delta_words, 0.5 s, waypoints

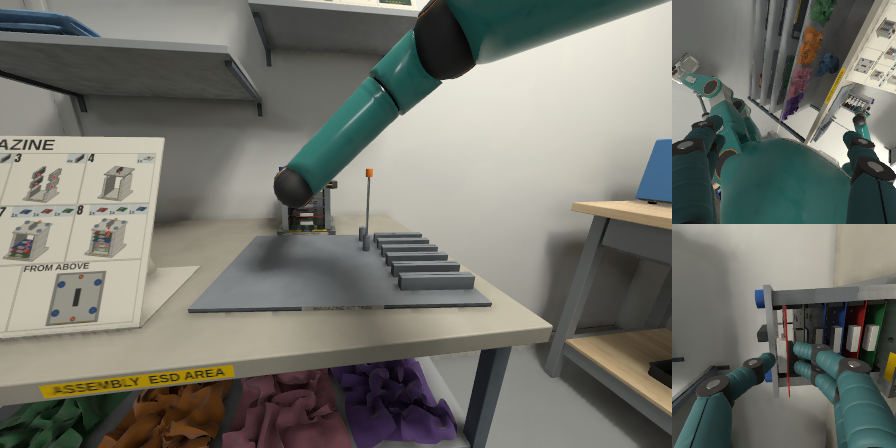R -88 55 629, -7 4 100, 0 100 -4, 19, tips 0 -18 145, 12 18 146, -12 18 147. L -242 144 -363, 21 58 79, -25 -75 62, 126, tips 0 75 145, 12 -74 147, -12 -74 147. Base. Head -46 16. Camera 229, 0 28 96, 100 0 0

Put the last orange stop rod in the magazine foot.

R near 14 open 6t500496500i500502500m500502500 L right 0 B500500500
